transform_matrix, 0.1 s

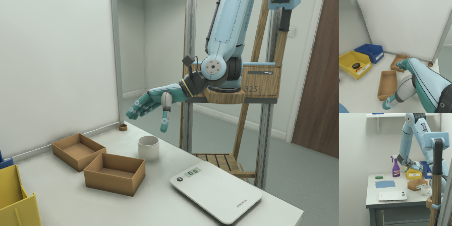R 672 -377 193, 50 -45 -74, -59 -80 9, 96, tips 15 -14 122, 21 108 123, 4 109 124, -12 110 120, -27 106 101. Camera 1293 -316 467, -93 1 -37, 0 100 1
matrix: 0.634 -0.590 0.501 0.672 -0.394 -0.803 -0.447 -0.377 0.665 0.086 -0.742 0.193; gripper: 0.096; thumb: 0.015 -0.014 0.122; index: 0.021 0.108 0.123; middle: 0.004 0.109 0.124; ring: -0.012 0.110 0.120; little: -0.027 0.106 0.101

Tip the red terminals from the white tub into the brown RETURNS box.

matrix: 0.477 -0.796 0.373 0.612 -0.588 -0.605 -0.537 -0.374 0.653 0.037 -0.756 0.156; thumb: 0.015 -0.016 0.121; index: 0.021 0.109 0.123; middle: 0.004 0.110 0.124; ring: -0.012 0.111 0.120; little: -0.028 0.108 0.100
